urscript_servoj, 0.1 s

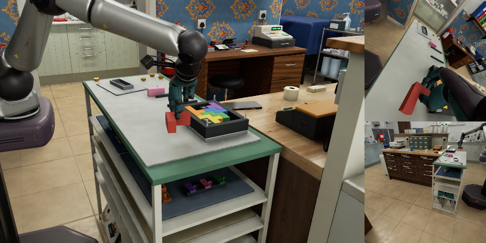R joints 51 44 22 67 19 87 -116, 507 -240 962, 0 0 -100, 18 98 0, 16, tips 15 32 123, 24 64 125, 4 64 124, -10 41 57, -21 41 52. Torso joints 610. Base. Camera 236 -1030 1294, 32 86 -40, 94 -34 2
servoj([0.8922, 0.7635, 0.3823, 1.1724, 0.3300, 1.5165, -2.0326])
rq_move(211)
set_thumb([0.015, 0.032, 0.123])
set_index([0.024, 0.064, 0.125])
set_middle([0.004, 0.064, 0.124])
set_ring([-0.010, 0.041, 0.057])
set_little([-0.021, 0.041, 0.052])
set_torso([0.610])
set_base([0.000, 0.000, 0.0000])

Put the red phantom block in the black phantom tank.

servoj([0.8923, 0.6888, 0.3577, 1.1961, 0.4207, 1.4121, -1.8168])
rq_move(250)
set_thumb([0.020, 0.072, 0.102])
set_index([0.021, 0.042, 0.116])
set_middle([0.005, 0.044, 0.114])
set_ring([-0.011, 0.042, 0.056])
set_little([-0.021, 0.041, 0.051])
